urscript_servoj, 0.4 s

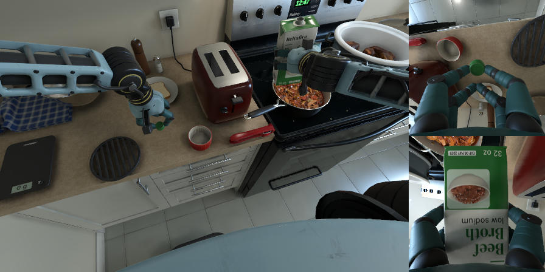R joints 106 91 -120 124 14 -52 -15, 549 -439 276, 85 -31 -42, 26 95 -17, 79, tips 19 -49 131, 19 47 132, -19 47 131, -19 -49 132. L joints 113 15 -124 97 -79 50 158, 494 4 185, 19 -15 -97, 14 98 -12, 20, tips 19 19 131, 19 -18 131, -19 -5 130, -19 5 130. Torso joints 871. Camera 122 -24 642, 51 -16 -85, -30 -96 0
servoj([1.8426, 1.5821, -2.0948, 2.1568, 0.2391, -0.9127, -0.2581]) # right
rq_move(74) # right
set_thumb([0.019, -0.049, 0.131]) # right
set_index([0.019, 0.047, 0.132]) # right
set_middle([-0.019, 0.047, 0.131]) # right
set_ring([-0.019, -0.049, 0.132]) # right
servoj([1.9669, 0.2663, -2.1619, 1.6864, -1.3722, 0.8781, 2.7540]) # left
rq_move(209) # left
set_thumb([0.019, 0.019, 0.131]) # left
set_index([0.019, -0.018, 0.131]) # left
set_middle([-0.019, -0.005, 0.130]) # left
set_ring([-0.019, 0.005, 0.130]) # left
set_torso([0.871])

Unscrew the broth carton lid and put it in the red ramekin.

servoj([1.7493, 1.6326, -2.1027, 1.9741, 0.1144, -0.8629, -0.3122]) # right
rq_move(107) # right
set_thumb([0.019, -0.010, 0.125]) # right
set_index([0.019, -0.013, 0.109]) # right
set_middle([-0.019, -0.013, 0.108]) # right
set_ring([-0.019, 0.011, 0.113]) # right
servoj([1.8606, 0.0797, -2.1594, 1.5443, -1.4478, 0.8047, 2.7968]) # left
rq_move(245) # left
set_thumb([0.018, -0.007, 0.119]) # left
set_index([0.019, 0.020, 0.107]) # left
set_middle([-0.019, 0.028, 0.104]) # left
set_ring([-0.019, -0.028, 0.104]) # left
